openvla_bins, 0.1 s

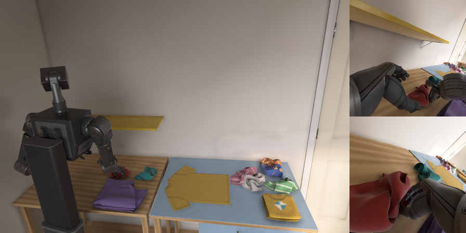R -418 449 1911, 0 88 48, 95 -15 28, 16, tips 13 25 105, 17 55 105, 3 52 105, -10 52 102, -23 58 92. L -647 286 1868, 81 58 -5, -40 50 -77, 62, tips 13 -2 104, 17 -77 106, 3 -76 105, -11 -77 102, -23 -78 91. Base. Camera 1906, -5 -93 -36

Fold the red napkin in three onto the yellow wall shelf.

128 128 128 128 128 128 22 128 129 128 128 127 128 128 127 128 128 127 128 128 126 128 128 128 128 128 128 128 194 128 128 128 128 128 128 128 128 128 128 128 128 128 128 128 128 128 128
